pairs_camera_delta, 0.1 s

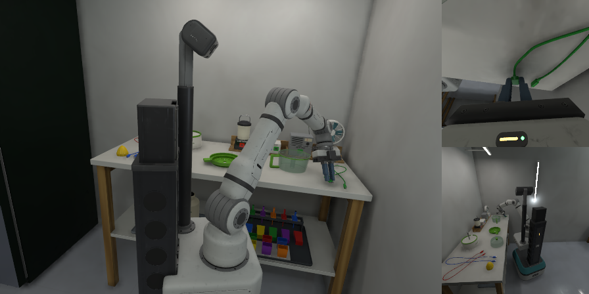R 466 134 1086, 6 98 -20, 97 -1 23, 15. Base. Camera 452, 6 -95 -30

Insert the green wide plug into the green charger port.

position x=+9 y=-43 z=-6 rotation rx=+1.5 ry=-1.2 rz=-1.0 grip=-9 | base forward=+0 left=+0 turn_left=+0.0
